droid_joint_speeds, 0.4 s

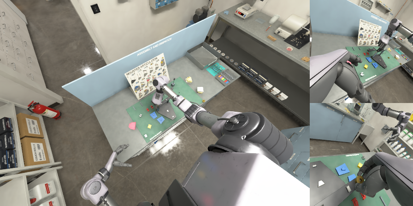R joints 15 19 77 55 -109 -109, 404 -320 149, -2 3 -100, -38 92 4, 19, tips 15 30 124, 22 63 125, 5 64 125, -11 40 62, -27 38 56. L joints -14 6 120 60 -90 8, 297 93 244, -50 -67 -55, -86 47 21, 96, tips 15 12 123, 26 -105 124, 5 -106 125, -16 -106 122, -40 -102 103. Torso joints 752. Base. Head -48 66. Camera 200 -44 962, 27 -30 -91, -74 -67 0

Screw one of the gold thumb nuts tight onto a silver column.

[-0.22, 0.14, 0.24, 0.26, 0.41, 0.57, 0.96, 0.000, 0.000, 0.000, 0.000, 0.000, 0.000, 0.000, 0.000, 0.000, 0.000, 0.003, -0.008, 0.000, 0.003, -0.008, 0.00, 0.00, 0.00, 0.00, 0.00, 0.00, 0.00, 0.000, 0.000, 0.000, 0.000, 0.000, 0.000, 0.000, 0.000, 0.000, 0.000, 0.000, 0.000, 0.000, 0.000, 0.000, 0.000, 0.000, 0.000, 0.000, 0.00, 0.00]
